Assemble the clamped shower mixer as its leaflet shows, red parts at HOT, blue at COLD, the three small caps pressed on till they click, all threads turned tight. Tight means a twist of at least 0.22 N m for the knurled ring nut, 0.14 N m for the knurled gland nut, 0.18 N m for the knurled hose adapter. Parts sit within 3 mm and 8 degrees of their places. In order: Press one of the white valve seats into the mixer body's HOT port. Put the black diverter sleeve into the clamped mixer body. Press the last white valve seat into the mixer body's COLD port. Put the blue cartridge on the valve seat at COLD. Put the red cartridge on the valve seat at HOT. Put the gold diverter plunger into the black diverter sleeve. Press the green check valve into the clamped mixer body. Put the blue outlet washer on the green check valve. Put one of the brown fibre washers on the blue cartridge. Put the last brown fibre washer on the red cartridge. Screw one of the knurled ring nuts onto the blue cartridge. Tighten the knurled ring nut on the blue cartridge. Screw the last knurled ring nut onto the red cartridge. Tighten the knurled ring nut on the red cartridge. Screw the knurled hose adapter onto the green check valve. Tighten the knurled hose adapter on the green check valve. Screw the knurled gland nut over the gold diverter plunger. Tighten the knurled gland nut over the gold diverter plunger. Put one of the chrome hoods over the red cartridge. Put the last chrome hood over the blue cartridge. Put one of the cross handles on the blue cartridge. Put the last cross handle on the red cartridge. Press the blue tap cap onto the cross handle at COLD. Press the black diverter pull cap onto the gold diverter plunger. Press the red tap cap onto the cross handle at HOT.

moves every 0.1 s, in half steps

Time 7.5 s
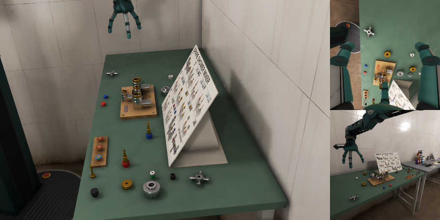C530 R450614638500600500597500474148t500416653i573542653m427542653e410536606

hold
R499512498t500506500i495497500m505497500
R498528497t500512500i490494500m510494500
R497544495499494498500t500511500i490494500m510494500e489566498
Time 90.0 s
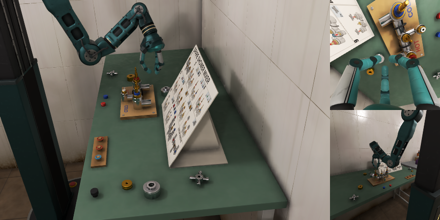C530 R484639572500600500437500577022t500481652i517510652m483510653e420613565

Rt500481506i516509505m484509505
Rt500459506i536521505m464521505
Rt500445500i548528500m452528500
Rt500454495i542524495m458524495
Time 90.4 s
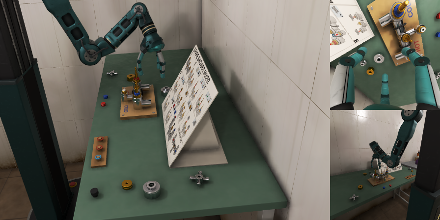C530 R484639572500600500437500577113t500433658i555532658m445532658e420613565

Rt500473494
hold
hold
hold
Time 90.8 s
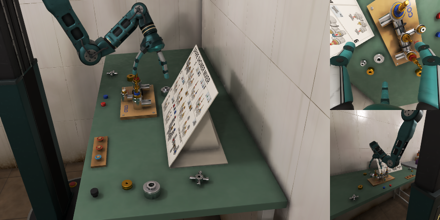C530 R484639572500600500437500577148t500416653i572542652m427542653e420613565

hold
R494496485500502500500t500511500i495497500m505497500
R487490468500506500500t500513500i490494500m509495500
R475486444500510500500i490494500m510494499
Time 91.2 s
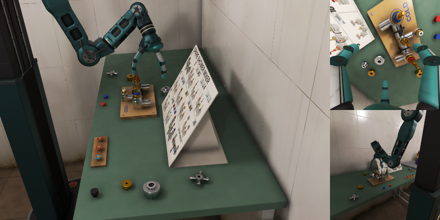C530 R482637568500600500439500579133t500427653i565538653m434538653e419614564

R467486423500516500500t500507499i490494500m509495499
R460486406500520500500t500505500i490494500m509495500
R455490395498524501500t500504500i490494500m511494500
R452506392498528501500t500505500i490494500m511494500
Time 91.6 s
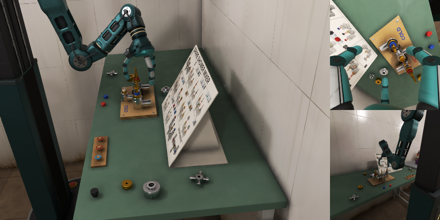C530 R475635550500600501450499587114t500432653i555532653m444532653e413616557

R454524390498530501500t500507500i490494500m510494500
R455534392498530501500t500508500i490494500m510494500
R454536393497532500500t500508500i490494500m511494500
R454536393497532500500t500508500i490494496m510494497
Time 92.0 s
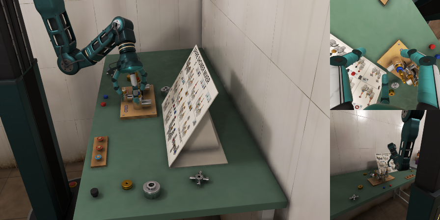C530 R463642524500600501474499597086t500442653i542524652m458524652e404617553

R454536393498532501500t500509500i490494491m510494492
R455536392498530501500t500509500i490494487m510494488
R455536392497530500500t500510499i490494488m511494487
R455536392497528500500t500512492i490494492m510494491
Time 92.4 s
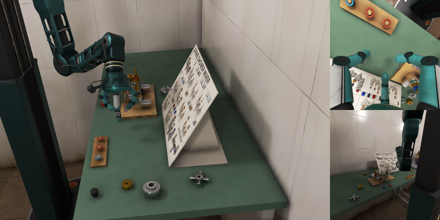C530 R453649501500600501496499600057t500454652i528516639m472516639e401618550

R455536392497526500500t500512488i492495496m509495495
R454536390497524500500t500512486i498499499m502499499
R456534394498520501500t500511491i497498500m503498500
R461532403497518502500t500509495i498499500
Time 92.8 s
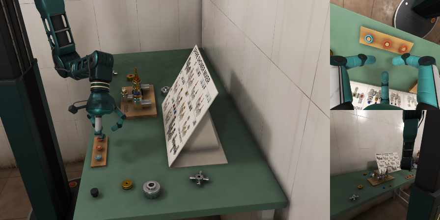C530 R445656480500600501511499599040t500468638i523513637m477513637e404617544

R466528414496514501500t500507499
R474520435497510500500t500496503i497499499m503499499
R483512458t500497501i495497497m505497497
R492506479498502501500t500503499i500500499m500500499
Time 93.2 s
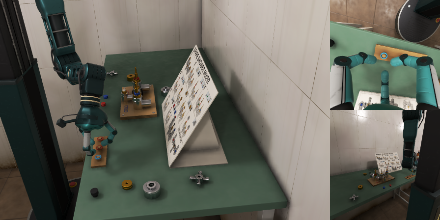C530 R438661466500600501519499598032t500470639i519511635m481511635e405615537

Ri501501501m499501501
hold
hold
R501514502
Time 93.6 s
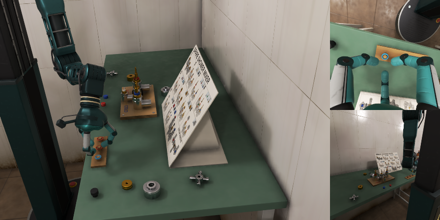C530 R438661465500600500519500598031t500476637i521512637m479512637e406615536

R501530502497500500500
R500538503
R498538501
R500530500
